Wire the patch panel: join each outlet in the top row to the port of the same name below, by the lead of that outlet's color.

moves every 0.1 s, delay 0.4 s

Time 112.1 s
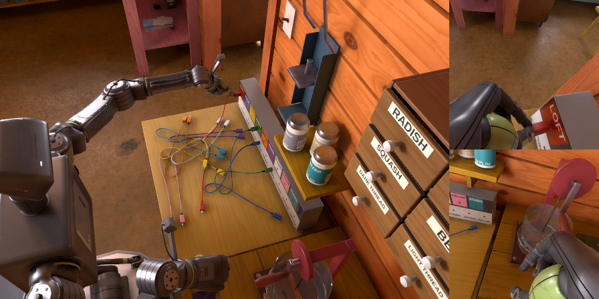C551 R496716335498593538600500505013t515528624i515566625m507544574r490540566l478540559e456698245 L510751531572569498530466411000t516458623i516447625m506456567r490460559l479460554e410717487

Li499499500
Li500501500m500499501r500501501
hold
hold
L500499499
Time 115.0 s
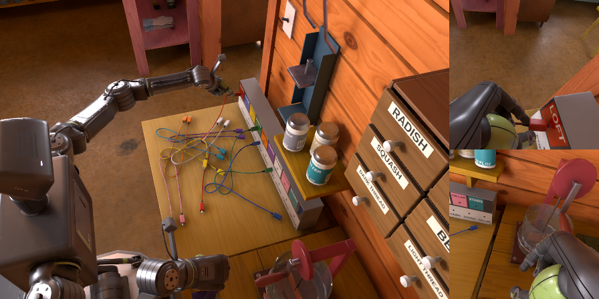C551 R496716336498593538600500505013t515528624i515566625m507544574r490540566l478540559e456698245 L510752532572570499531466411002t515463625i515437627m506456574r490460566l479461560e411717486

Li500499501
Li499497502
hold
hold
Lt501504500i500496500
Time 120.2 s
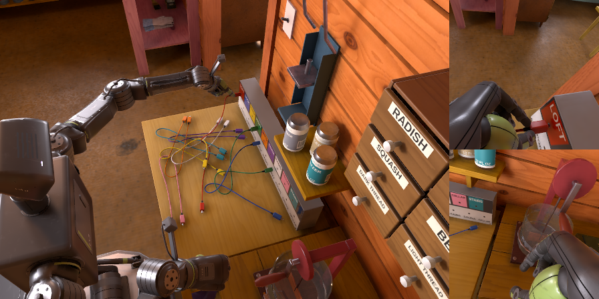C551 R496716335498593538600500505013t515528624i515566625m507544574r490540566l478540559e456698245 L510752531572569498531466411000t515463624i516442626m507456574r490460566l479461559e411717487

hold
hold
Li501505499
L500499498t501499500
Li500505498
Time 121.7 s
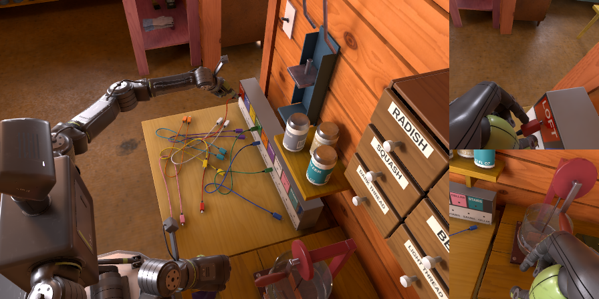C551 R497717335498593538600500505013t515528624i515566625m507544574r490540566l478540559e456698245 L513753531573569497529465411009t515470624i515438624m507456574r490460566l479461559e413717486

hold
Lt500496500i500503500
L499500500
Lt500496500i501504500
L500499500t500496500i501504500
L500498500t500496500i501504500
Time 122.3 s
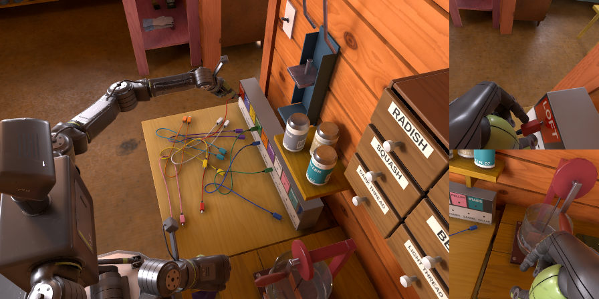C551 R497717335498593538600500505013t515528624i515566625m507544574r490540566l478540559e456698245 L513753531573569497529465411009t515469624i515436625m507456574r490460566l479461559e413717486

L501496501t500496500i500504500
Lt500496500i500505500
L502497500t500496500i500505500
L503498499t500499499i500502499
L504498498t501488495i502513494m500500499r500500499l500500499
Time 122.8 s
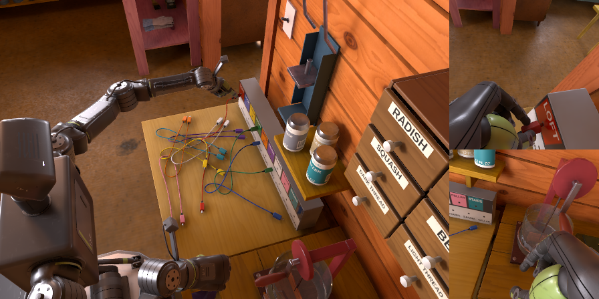C551 R497717335498593538600500505013t515528624i515566625m507544574r490540566l478540559e456698245 L513753532573569497530466411000t515463624i516441626m507456574r490460566l479461559e413717486

Lt503476489i505525488m500500497r500500497l501500497
Lt504469484i507533482
Lt504471485m500500497r500500497l501499497
Lt503474486m500500497r500500497l501499497
Lt502480491i505527488m500500498r500500498l500500499
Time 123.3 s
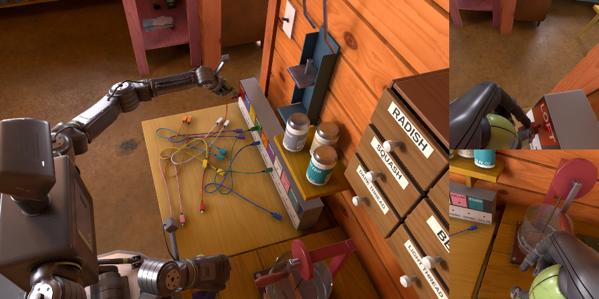C551 R497717336498593538600500505013t515528624i515566625m507544574r490540566l478540559e456698245 L514753532572569498530466411000t515459623i516442626m507456574r490460565l478461559e415717485

L500498499t501493497i502510497m500500501r500500501l500501501
L499498499t500502500i500499500
Lt500504500i499497499
L499499500t500506500i499495499r500500501
L499500499t500513501i499492499m500500502r500500502l500500502
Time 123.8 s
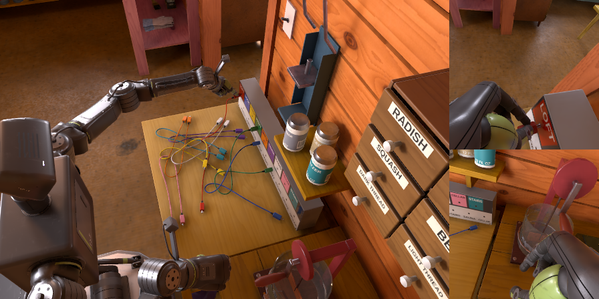C551 R497717336498593538600500505013t515528624i515566625m507544574r490540566l478540559e456698245 L514753532572569498530466411000t515456622i516440626m507456569r491460561l479461555e415717485

L498500499t500511502
L497501499t500508501i500497500r500500502
L497501498t500504501i500502500m500500501l500500501
L498501498r499500502l500500501
L498501498m499500501l500500501
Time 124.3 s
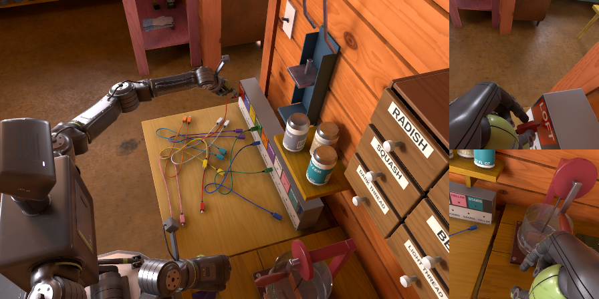C551 R497717335498593538600500505013t515528624i515566625m507544574r490540566l478540559e456698245 L514753532573569497529465411006t515466623i515433625m507456572r491460564l479461557e414717485

L498501499
hold
hold
hold
hold
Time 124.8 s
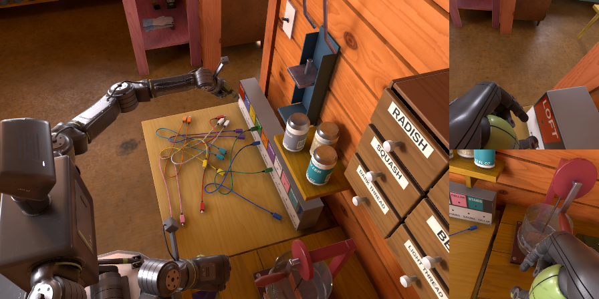C551 R497717335498593538600500505013t515528624i515566625m507544574r490540566l478540559e456698245 L513754531573569497529465411012t515472624i515434625m506456574r490460566l479461559e413718486

hold
L499498498
L496495492501499501500
L491493485503499502500
L487491477504499502500
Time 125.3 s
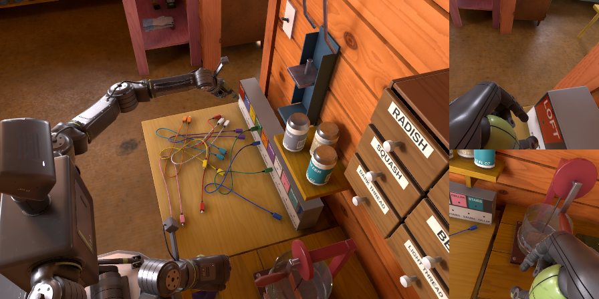C551 R497717335498593538600500505013t515528624i515566625m507544574r490540566l478540559e456698245 L513754531573569497530465411012t515472624i515434625m506456574r490460566l478461559e413718486

L484490468505498503500
L483490458506498505500
L483492451507498506500
L484494448507497507500e503497499
L486497446507497507500e511496496
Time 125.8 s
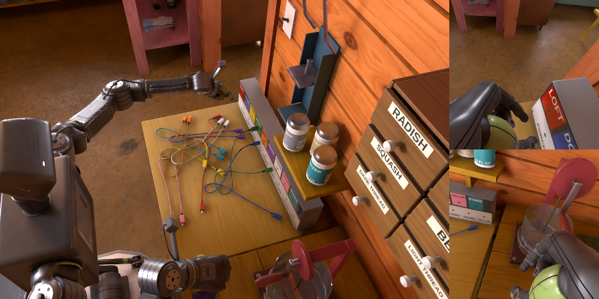C551 R497717335498593538600500505013t515528624i515566625m507544574r490540566l478540559e456698245 L510752525571570501531469410012t515472624i515434625m506456574r490460566l478461559e409717488

L487499445507497507500
L487502447506497507500
L488503453506497506500
L489504461505498505500
L491505470503498504500
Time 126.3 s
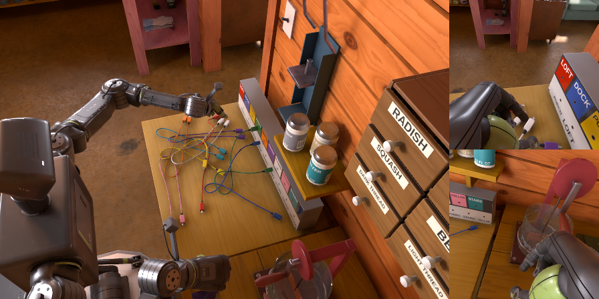C551 R497717335498593538600500505013t515528624i515566625m507544574r490540566l478540559e456698245 L500749497562577515539487409012t515472624i515434625m506456574r490460566l478461559e408716488

L493504479502499503500e512501493
L496501489
hold
hold
hold
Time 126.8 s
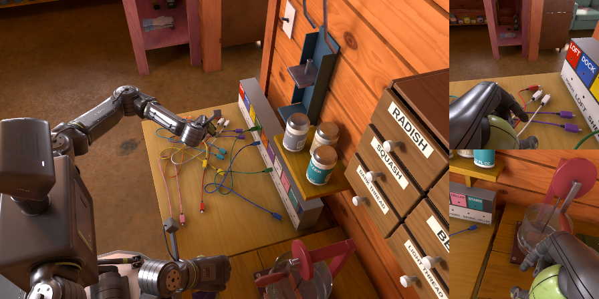C551 R497717335498593538600500505013t515528624i515566625m507544574r490540566l478540559e456698245 L495752476554581525544499410012t515472624i515434625m506456574r490460566l478461559e418719483

hold
B500501500
B500508500
B500522500
L498501503500499500500 B500537500
B501549500
B501555500
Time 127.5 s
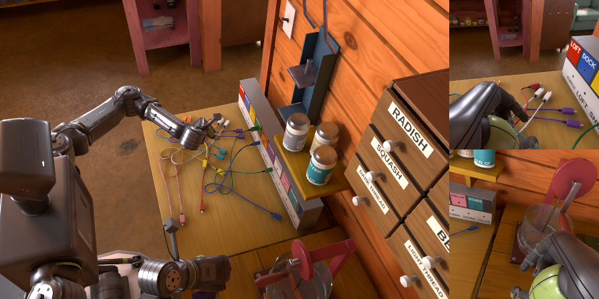C551 R497717335498593538600500505013t515528624i515566625m507544574r490540566l478540559e456698245 L494752475553581526544500410012t515472624i515434625m506456574r490460566l478461559e419719482

B501556499
B500552499
B500542500
L500497497 B500529500
B500514500
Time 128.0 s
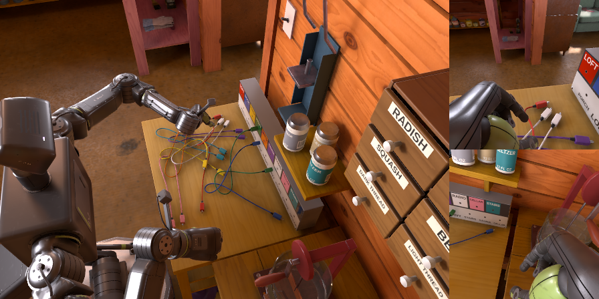C551 R491716356498593538600500505013t515528624i515566625m507544574r490540566l478540559e451698266 L488752495553581526545500411012t515472624i515434625m506456574r490460566l478461559e413719502

hold
hold
hold
hold
hold
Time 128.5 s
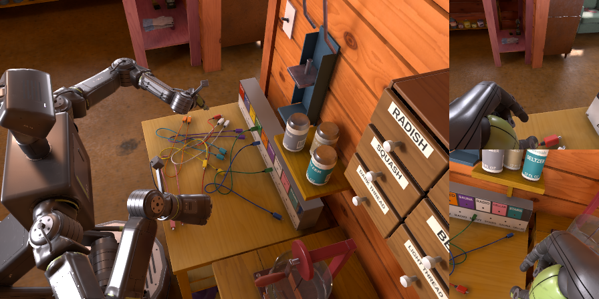C551 R485716375498593537600500505013t515528624i515566625m507544574r490540566l478540559e444698284 L483752514553581526544499410012t515472624i515434625m506456574r490460566l478461559e409719521

hold
hold
hold
L499504500
L498509500
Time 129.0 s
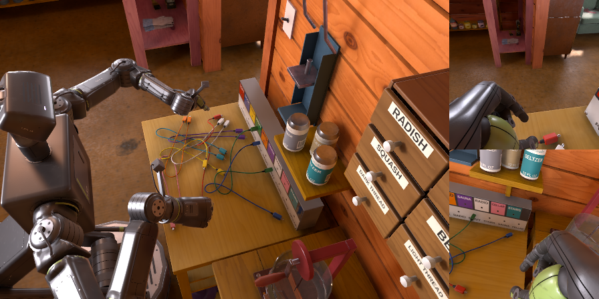C551 R485717374498593538600500505013t515528624i515566625m507544574r490540566l478540559e444698284 L483752513553581526545500410012t515472624i515434625m506456574r490460566l478461559e408719520

L498515501
L498519501
L498517501
L498511501
L499506501
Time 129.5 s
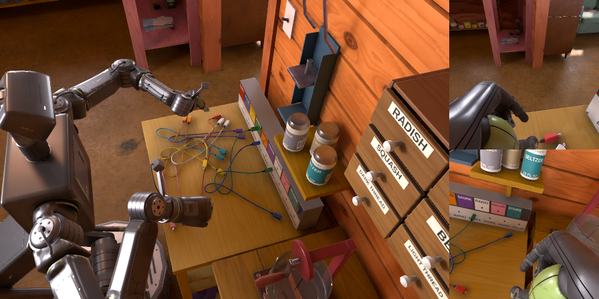C551 R485717374498593538600500505013t515528624i515566625m507544574r490540566l478540559e444698284 L483754513553581526545500410012t515472624i515434625m506456574r490460566l478461559e408720521

L499502500
hold
hold
L504502503
L510506506
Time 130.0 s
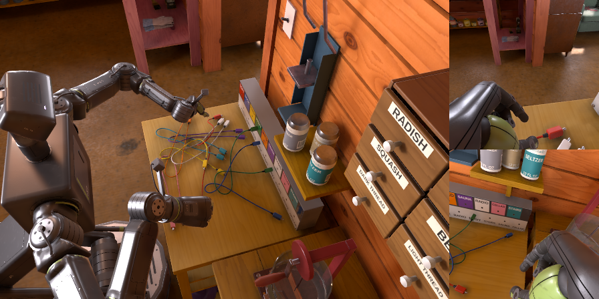C551 R485717374498593538600500505013t515528624i515566625m507544574r490540566l478540559e444698284 L483762514553581526545500411012t515472624i515434625m506456574r490460566l478461559e407724520

L513510508500501500500
L515513509e506501496
L515515509
L513515508
L509514506
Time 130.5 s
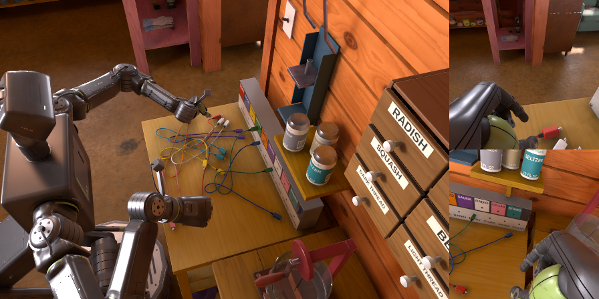C551 R485717374498593538600500505013t515528624i515566625m507544574r490540566l478540559e444698284 L486764515553581526544500410012t515472624i515434625m506456574r490460566l478461559e408724520

L505511503
L502507502
L501504501
hold
hold
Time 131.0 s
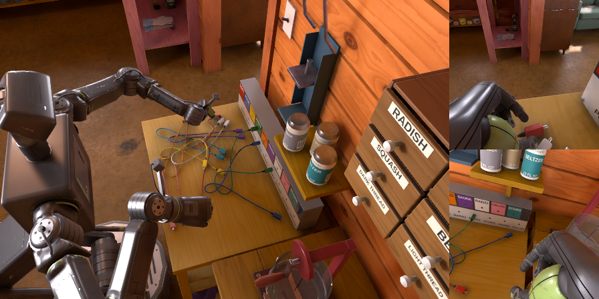C551 R485717374498593538600500505013t515528624i515566625m507544574r490540566l478540559e444698284 L493772520553581526544500410012t515472624i515434625m506456574r490460566l478461559e411727517

hold
Lt500495500i500504500
hold
Lt500495500i501504500
Lt500496500i501504500
Lt500496500i501504500
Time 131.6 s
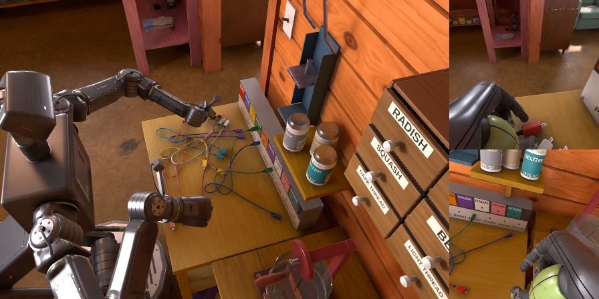C551 R485717374498593538600500505013t515528624i515566625m507544574r490540566l478540559e444698284 L493774520553581526544500410012t515472624i515434625m506456574r490460566l478461559e412728516

Lt500498499i500502499
Lt501492497i501507497m500500498r500499498l501499499
Lt501487495i501512495m501500497r500500497l501500497
Lt501486495i501512496l501500497
Lm500500497r500500497l501500497
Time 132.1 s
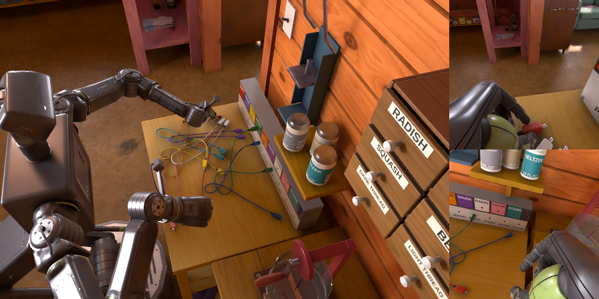C551 R485717374498593538600500505013t515528624i515566625m507544574r490540566l478540559e444698284 L493774520553581526544500410005t515466625i516438626m506456574r490460566l478461559e412728516

Lm500500497r500500497
Lt502488496i502512496m500500497r500500497l500500498
Lm500500497r500500497l500500498
hold
L499498500m500500497r500499497l500499498
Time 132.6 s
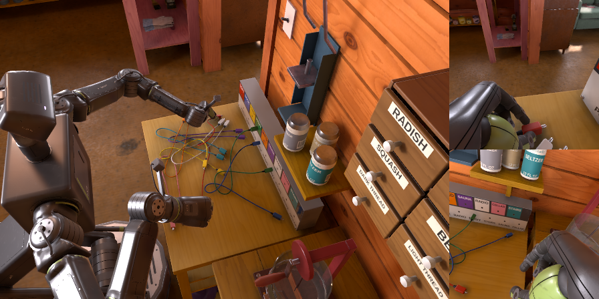C551 R485717374498593538600500505013t515528624i515566625m507544574r490540566l478540559e444698284 L493774520553581526544500410002t515465624i516439625m507456571r490460563l479461556e412728516

L499495500
L499490500m500500497
L497485499r500499499l500499499
L495484498
L494485498
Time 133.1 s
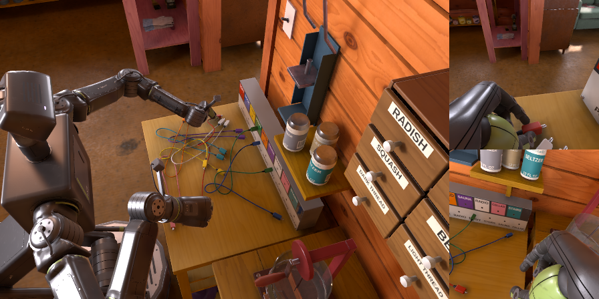C551 R485717374498593538600500505013t515528624i515566625m507544574r490540566l478540559e444698284 L493774520553581526544500410003t515465624i516439625m507456566r490460559l479460553e412728516

L495489498m500499499r500499499l500499499
hold
L499498500
hold
L499499500
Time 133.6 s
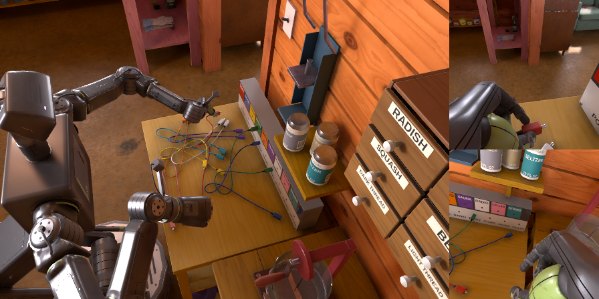C551 R485717374498593538600500505013t515528624i515566625m507544574r490540566l478540559e444698284 L492768519553581526544500410003t515465624i516439625m507456563r490459557l478459551e411725517

L499496501499501499500t502481493i503519493m500501501r499499500l501500501
L501491502497502498500t503474489i505526489e495493505
L504484504494502497500
L507479507492503496500t504473488i505526488m500499500
L512478512490504495500t504472488l500500499
L519478517487505494500
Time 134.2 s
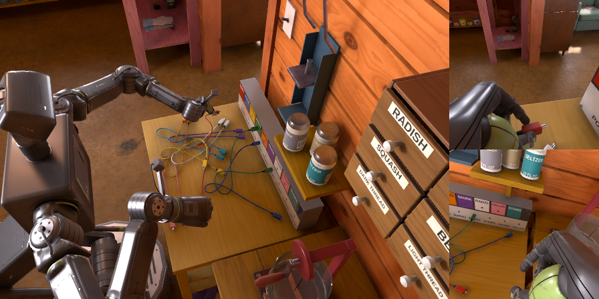C551 R485717374498593538600500505013t515528624i515566625m507544574r490540566l478540559e444698284 L491766519553581525544500410003t515465624i516439625m507455563r490458556l478458551e410725518

L522481519487505495500
L522487518490504496500
L520492514493502496500
L516496510495502497500t502480491i505525488e506496497
L512499507497501499500
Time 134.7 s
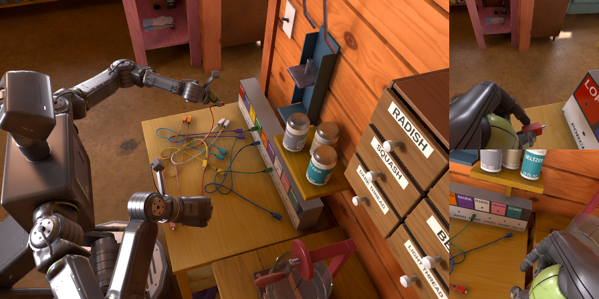C551 R485717374498593538600500505013t515528624i515566625m507544574r490540566l478540559e444698284 L498756523561579508537481409002t515464624i516441625m507455563r489457556l478458551e407720521

L508499505498500499500
L505499502
Lt502482491i505526486
hold
hold
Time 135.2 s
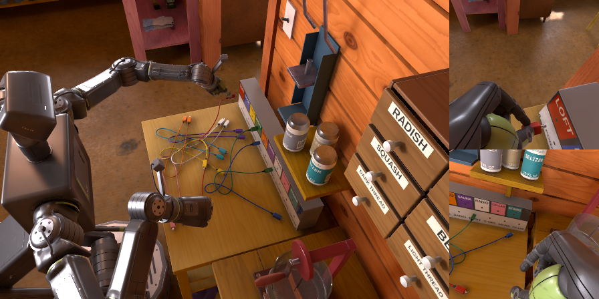C551 R485717374498593538600500505013t515528624i515566625m507544574r490540566l478540559e444698284 L508753530565576494531467411000t516458622i516442625m507455563r489457556l478458551e410718520

hold
L499499501
hold
hold
Lt502483493i504526487
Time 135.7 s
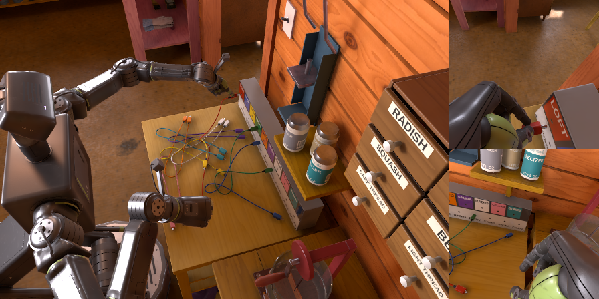C551 R485717374498593538600500505013t515528624i515566625m507544574r490540566l478540559e444698284 L510753531565575493531466411000t516458621i517442625m507455563r489457556l478458551e411718519

hold
hold
L499499500
hold
hold
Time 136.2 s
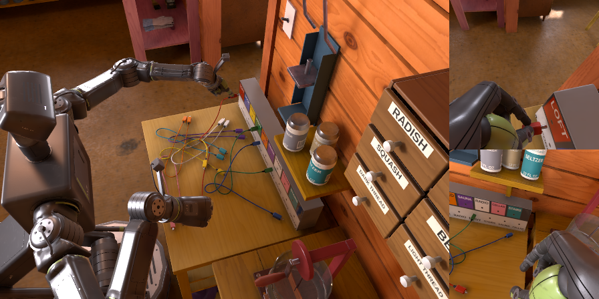C551 R485717374498593538600500505013t515528624i515566625m507544574r490540566l478540559e444698284 L510753531565575494531466411000t516458622i517442625m507455563r489457556l478458551e411718519

hold
L499499500500500501500t501482492i505527486
L500498501499499503500
L501497501499498505500
L501496500498497508500
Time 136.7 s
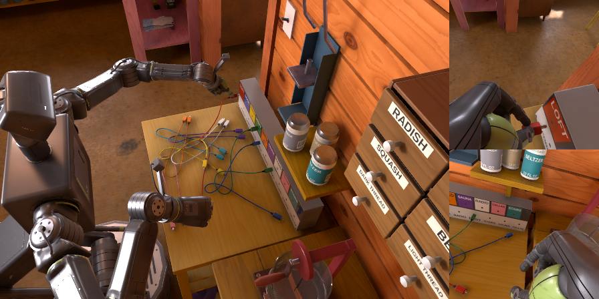C551 R485717374498593538600500505013t515528624i515566625m507544574r490540566l478540559e444698284 L510753531565575494531466411000t516458622i516442625m507455563r489457556l478458551e411718519

L501497501497497510500
L502496501497497509500
L501497500498497507500
L500498500499498504500
hold
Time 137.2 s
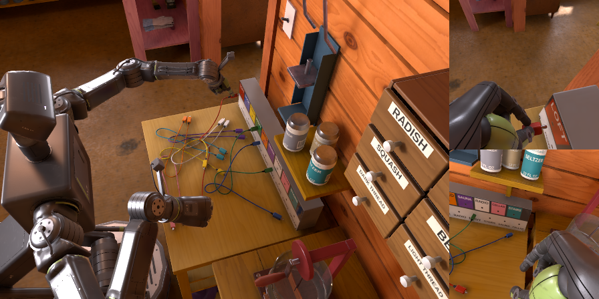C551 R485717374498593538600500505013t515528624i515566625m507544574r490540566l478540559e444698284 L510752531558581493537467413000t516458622i517442625m507455563r489457556l478458551e415716516

hold
hold
hold
L500499501
L501498501500499500500
L502498501
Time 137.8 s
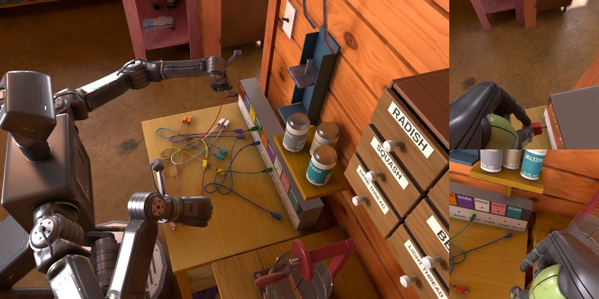C551 R485717374498593538600500505013t515528624i515566625m507544574r490540566l478540559e444698284 L510752532551586493543468416000t516458622i517442625m507455563r489457556l478458551e421714512

L503499501t501483492
L503499501
L503498500
L503498501
L502499501
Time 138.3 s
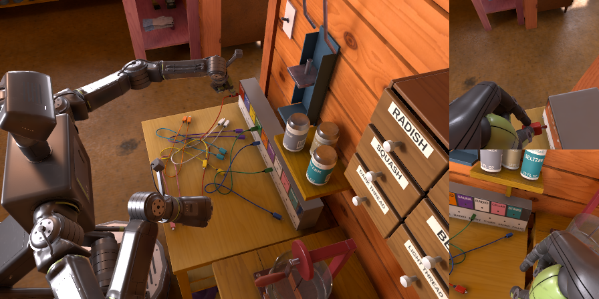C551 R485717374498593538600500505013t515528624i515566625m507544574r490540566l478540559e444698284 L511752532551586493544468416000t516458622i517442625m507455563r489457556l478458551e422713511

L503499501t502484493i505528485
L503499501
hold
Li506527486
L501500500
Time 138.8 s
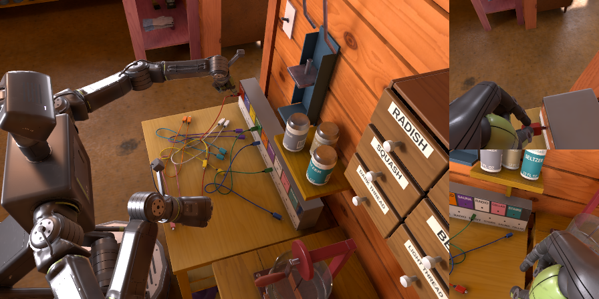C551 R485717374498593538600500505013t515528624i515566625m507544574r490540566l478540559e444698284 L513752533550586493544468416000t515458622i517442625m507455563r489457556l478458551e424713509

hold
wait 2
L502499501
hold
Lt504485494i506528485
L502500500
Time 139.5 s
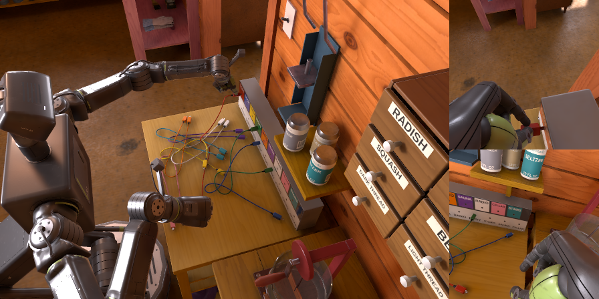C551 R485717374498593538600500505013t515528624i515566625m507544574r490540566l478540559e444698284 L514752533550586493544468416000t514458622i516442625m507455563r489457556l478458551e425713508

hold
hold
hold
hold
hold
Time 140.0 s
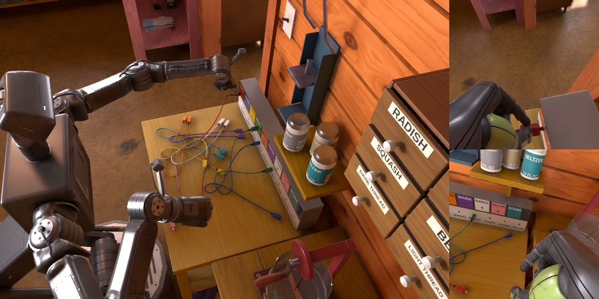C551 R485717374498593538600500505013t515528624i515566625m507544574r490540566l478540559e444698284 L514751533550586493544468416000t514458622i516442625m507455563r489457556l478458551e425712507

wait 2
L503501499t505483493i507530483
L505501499t505481492i507531482
L506501499
L507501499i507532481
L508501498i507531482
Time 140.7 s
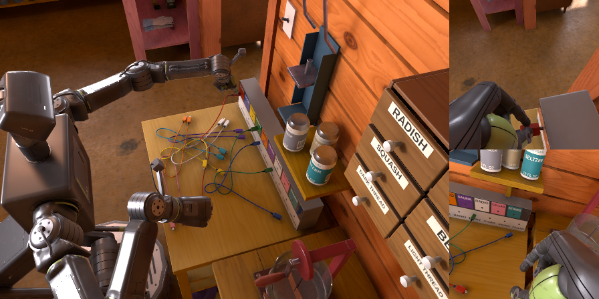C551 R485717374498593538600500505013t515528624i515566625m507544574r490540566l478540559e444698284 L514751533551586493544468416000t514458622i516442625m507455563r489457556l478458551e426712507

L508501498
L508501498t508483493
hold
hold
hold
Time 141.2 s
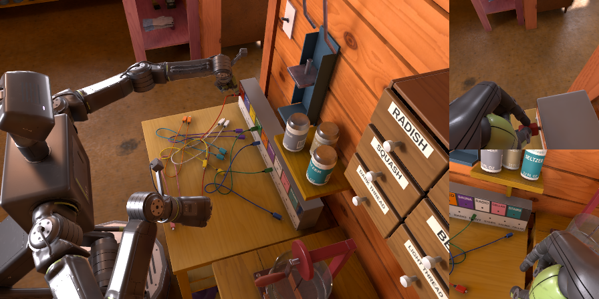C551 R485716374498593538600500505013t515528624i515566625m507544574r490540566l478540559e444698284 L515751533550586494544468416000t512457621i516441625m507455563r489457556l478458551e428712505

Lt504484493
hold
hold
hold
L501501499t502492497i503517493
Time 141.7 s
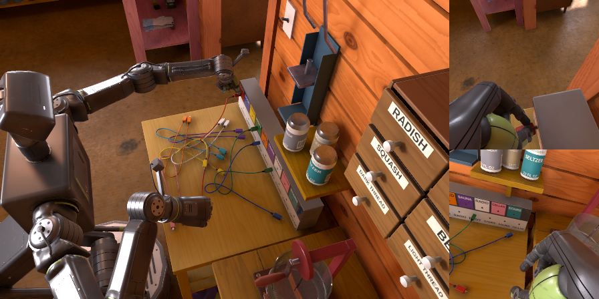C551 R485717374498593538600500505013t515528624i515566625m507544574r490540566l478540559e444698284 L516751533550586494544468416000t515457621i516441625m507455563r489457556l478458551e429712504

L498501500500502498500t500499500i500499500
L496502500500507497500t500502500i500498500
L494503500501511496500t500503500i500498500
L494502500501508497500
L497500500500503499500t500501500
